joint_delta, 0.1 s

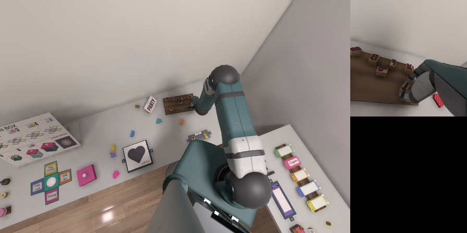R joints -37 77 102 -38 24, 451 335 33, -8 25 -97, 95 32 0, 13, tips 15 27 124, 15 66 125, 6 43 73. Torso joints 859. Base. Head 31 69. Camera -12 202 984, 31 18 -93, 51 -86 0

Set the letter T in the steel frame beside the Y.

R500498501500500487t501511497i502489497m500500497 B500500500
